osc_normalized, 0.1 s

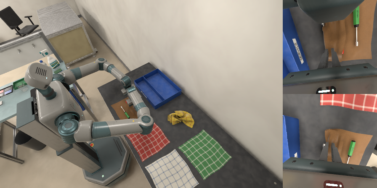R 535 -54 32, 0 1 -100, -100 0 0, 13. L 548 77 33, 0 0 -100, -100 0 0, 13. Base. Camera 322 -797 1150, 23 60 -77, 85 -50 -13

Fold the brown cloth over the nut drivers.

[0.003, -0.004, 0.016, 0.000, 0.000, 0.000, 0.80, 0.001, 0.006, 0.012, 0.000, 0.000, 0.000, 0.79, 0.000, 0.000, 0.000]
